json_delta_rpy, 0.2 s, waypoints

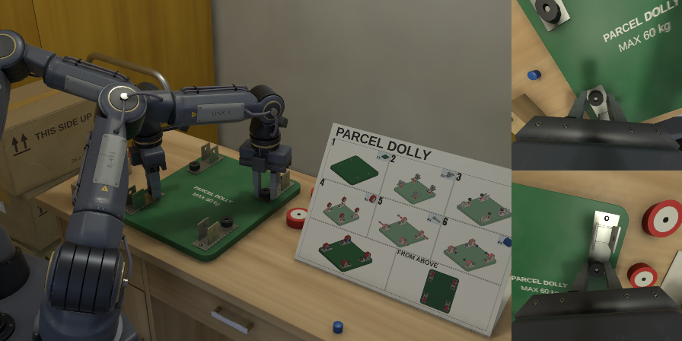R 579 -205 793, 0 0 -100, 25 -97 0, 28. L 438 19 796, 0 -1 -100, -52 -86 0, 36. Base. Camera -411 -912 1550, 70 52 -50, 59 -81 -2

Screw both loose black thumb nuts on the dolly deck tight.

{"right": {"position": {"x": -0.1, "y": 0.2, "z": 1.1}, "rotation": {"roll": 0.0, "pitch": 0.1, "yaw": 0.0}, "grip": 0.37}, "left": {"position": {"x": 0.2, "y": 0.9, "z": -0.5}, "rotation": {"roll": 0.1, "pitch": 0.1, "yaw": 0.3}, "grip": 0.38}}
